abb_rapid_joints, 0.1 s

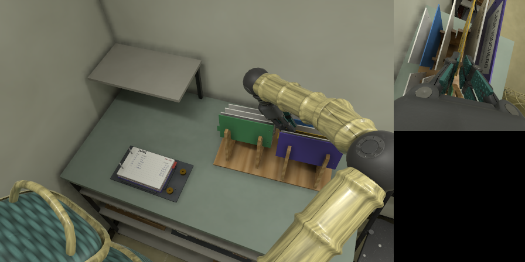R joints 120 28 50 94 -83 -91 142, 803 -234 277, 2 -52 -85, -100 -5 0, 12. Torso joints 709. Base. Camera 91 -293 1213, 51 31 -80, 39 -92 -11
MoveAbsJ [120.2,27.8,50.1,94.1,-83.2,-90.6,142.1], vmax, fine, tool0;
g_MoveTo 12.0;
Set_torso [708.8];
Set_base [0.0,0.0,0.0];

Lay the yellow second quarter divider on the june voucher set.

MoveAbsJ [119.0,27.9,50.1,94.3,-84.1,-89.9,142.9], vmax, fine, tool0;
